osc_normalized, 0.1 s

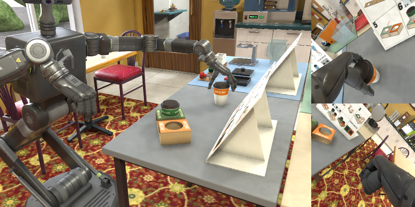R 469 -249 213, 0 0 -100, 97 25 0, 0, tips 21 44 81, 18 47 124, 6 43 75, -10 40 66, -22 39 60. L 642 501 82, 0 0 -100, -98 -19 0, 96, tips 15 12 123, 21 -105 124, 4 -106 125, -12 -107 122, -28 -104 102. Base. Camera 1024 -762 566, -48 78 -40, 86 51 -4

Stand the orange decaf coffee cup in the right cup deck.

[0.000, 0.000, 0.000, 0.000, 0.000, 0.000, 1.00, 0.000, 0.000, 0.000, 0.000, 0.000, 0.000, 0.000, 0.000, 0.000, 0.000, 0.000, 0.000, 0.000, 0.000, 0.000, -0.002, 0.001, 0.000, 0.000, 0.000, 0.000, -0.87, 0.000, -0.041, 0.006, 0.000, 0.040, 0.006, 0.000, 0.025, 0.000, 0.000, 0.028, 0.000, 0.000, 0.019, 0.009, 0.000, 0.000, 0.000]
